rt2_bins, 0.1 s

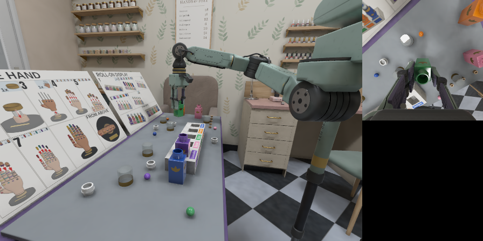R 684 -265 112, 1 -1 -100, -59 -81 0, 35. Base. Camera 497 505 263, 21 -94 -28, -97 -22 1

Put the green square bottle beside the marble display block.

0 121 145 131 127 127 139 255 128 128 128
